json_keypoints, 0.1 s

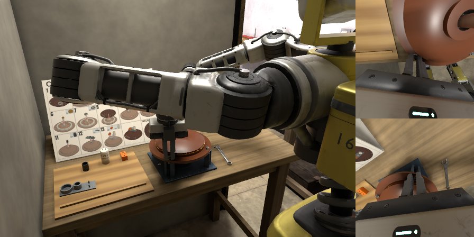R 510 39 90, 0 0 -100, -36 -93 0, 9. L 375 192 89, 0 0 -100, -37 -93 0, 9. Base. Camera -254 493 542, 80 -42 -42, -47 -88 -1
{"right": {"points": [510.3, 38.9, 210.3, 515.7, 52.8, 90.4, 505.0, 25.4, 90.3]}, "left": {"points": [375.1, 192.5, 209.1, 369.8, 178.8, 89.1, 380.5, 206.0, 89.1]}, "base": [0.0, 0.0, 0.000]}

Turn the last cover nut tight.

{"right": {"points": [508.9, 37.2, 210.3, 519.2, 46.3, 90.3, 498.7, 28.3, 90.3]}, "left": {"points": [376.5, 194.3, 209.1, 366.2, 185.2, 89.1, 386.8, 203.2, 89.1]}, "base": [0.1, 0.0, 0.000]}
